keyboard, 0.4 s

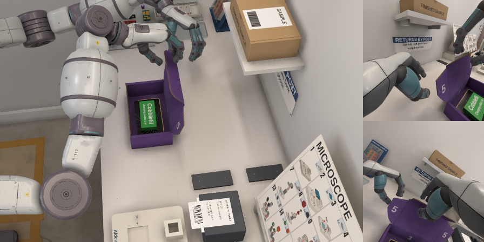R -44 907 906, 36 93 5, 92 -36 13, 31, tips 21 32 153, 30 83 155, 6 83 154. L 10 1011 1018, 3 77 -64, -94 24 24, 39, tips 21 -28 153, 30 -88 155, 6 -88 155. Base. Camera 1132, 0 81 59, 100 0 0

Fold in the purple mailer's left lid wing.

R> d14 f17 w2 L> a9 r5 s16 x1
